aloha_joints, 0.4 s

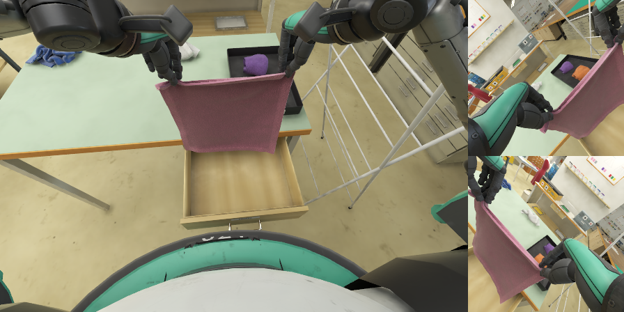R joints 37 50 -23 136 49 -87 34, 433 -152 1109, 15 5 -99, 93 33 16, 0, tips 13 40 125, 22 52 126, 1 52 126, -13 47 122, -27 49 109. L joints 95 55 -85 133 54 -73 67, 434 78 1108, 15 -5 -99, -95 28 -15, 0, tips 15 -38 125, 21 -53 126, 3 -48 126, -13 -47 122, -28 -48 109. Torso joints 328. Base. Head -6 57. Camera 89 -7 1367, 49 -5 -87, -10 -99 0
[1.654, 0.966, -1.486, 2.325, 0.943, -1.272, 1.167, 0.00, 0.015, -0.038, 0.125, 0.021, -0.053, 0.126, 0.003, -0.048, 0.126, -0.013, -0.047, 0.122, -0.028, -0.048, 0.109, 0.651, 0.881, -0.408, 2.372, 0.851, -1.523, 0.592, 0.00, 0.013, 0.040, 0.125, 0.022, 0.052, 0.126, 0.001, 0.052, 0.126, -0.013, 0.047, 0.122, -0.027, 0.049, 0.109, 0.328, 0.000, 0.000, 0.000, -0.101, 1.001]

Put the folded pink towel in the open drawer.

[1.646, 0.842, -1.535, 2.314, 1.055, -1.378, 1.234, 0.00, 0.021, -0.080, 0.102, 0.019, -0.029, 0.114, 0.006, -0.036, 0.119, -0.013, -0.048, 0.122, -0.028, -0.048, 0.109, 0.554, 0.973, -0.371, 2.407, 0.981, -1.596, 0.581, 0.00, 0.021, 0.082, 0.101, 0.018, 0.027, 0.114, 0.004, 0.040, 0.119, -0.013, 0.047, 0.122, -0.027, 0.049, 0.109, 0.328, 0.000, 0.000, 0.000, -0.102, 1.001]
